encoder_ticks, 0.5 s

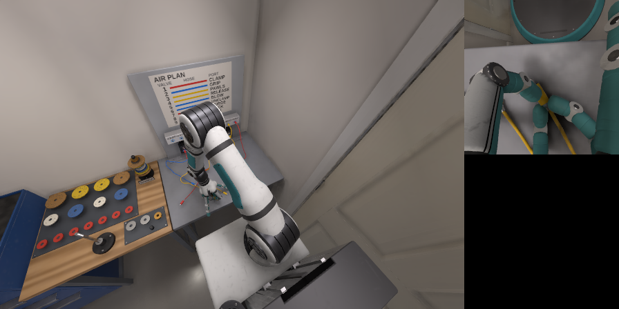R joints -15 48 115 -10 39 -7, 405 62 7, -34 -20 -92, 79 47 -39, 13, tips 0 -14 131, 101 -33 139, 10 11 132, -10 11 132, -98 -32 141. Torso joints 798. Base. Camera 11 153 880, 57 -29 -77, -45 -89 0
1881,2589,3362,1934,2497,1969,13,0,-14,131,101,-33,139,10,11,132,-10,11,132,-98,-32,141,798,0,0,2048

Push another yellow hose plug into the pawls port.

1881,2550,3379,1938,2521,1964,11,0,-14,131,96,-31,142,7,11,131,-7,11,131,-102,-33,138,798,0,0,2048
